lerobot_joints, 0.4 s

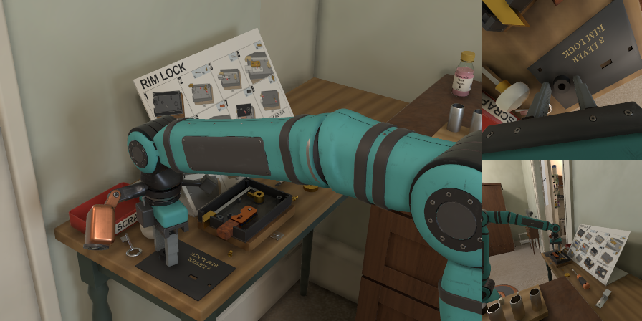R joints -23 8 101 0 71 -74, 672 265 16, 0 0 -100, -99 -13 0, 40. Base. Camera -200 497 725, 79 -35 -50, -40 -92 1
{"j1.pos": -23.4, "j2.pos": 8.4, "j3.pos": 100.9, "j4.pos": 0.1, "j5.pos": 70.7, "j6.pos": -73.8, "grip.pos": 36, "forward.pos": 0.0, "left.pos": 0.0, "turn_left.pos": 0.0}

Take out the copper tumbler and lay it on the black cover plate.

{"j1.pos": -23.3, "j2.pos": 7.6, "j3.pos": 98.7, "j4.pos": 0.1, "j5.pos": 73.7, "j6.pos": -74.0, "grip.pos": 36, "forward.pos": 0.0, "left.pos": -0.2, "turn_left.pos": 0.0}
